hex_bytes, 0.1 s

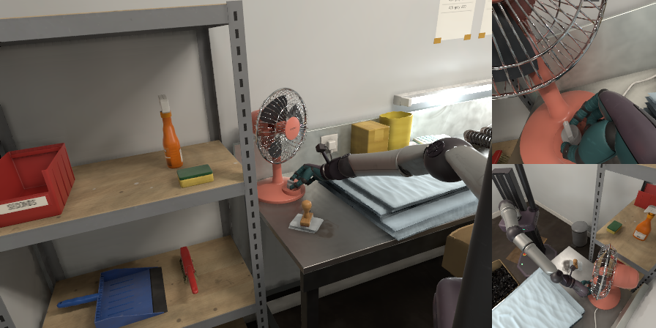R 126 531 1073, -81 59 1, -1 -4 100, 15, tips 15 25 124, 15 65 126, 6 44 67, -10 40 59, -21 41 53. Camera 1382, -3 38 93, 100 8 0

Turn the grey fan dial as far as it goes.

7FF7F27FF74C7FB882FFF800800800800800800800800800800800800800800800
